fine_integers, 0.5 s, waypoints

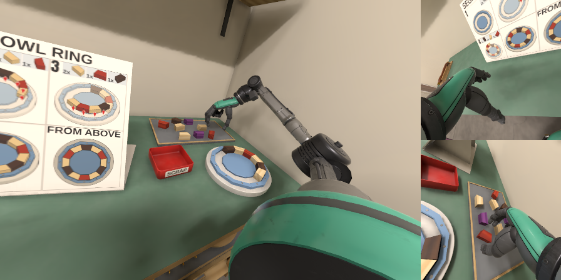R 492 -573 81, -1 2 -100, 83 56 0, 56, tips 15 11 124, 24 82 125, 6 82 125, -10 40 66, -21 40 59. L 433 148 124, 1 0 -100, -100 0 -1, 96, tips 15 12 123, 21 -106 124, 4 -106 125, -13 -107 122, -28 -104 102. Base. Head -52 18. Camera 200 -74 314, 45 -75 -48, -75 -61 25
49236,-57347,8098,-14705,-27561,-140,5566,1517,1143,12400,2357,8197,12533,634,8220,12537,-998,4022,6587,-2131,3981,5865,43333,14807,12378,-22216,22165,-71,9600,1513,1200,12309,2106,-10568,12423,401,-10622,12529,-1250,-10688,12155,-2811,-10440,10220,0,0,0,-9134,3157

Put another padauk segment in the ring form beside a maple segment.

51084,-57921,6646,-14305,-27913,-19,5518,1524,1182,12402,2356,8127,12520,628,8189,12531,-1000,4013,6574,-2119,3933,5915,43289,14821,12390,-22220,22199,-46,9600,1513,1200,12309,2106,-10568,12423,401,-10622,12529,-1250,-10689,12155,-2811,-10440,10220,-2,-2,0,-9131,3159
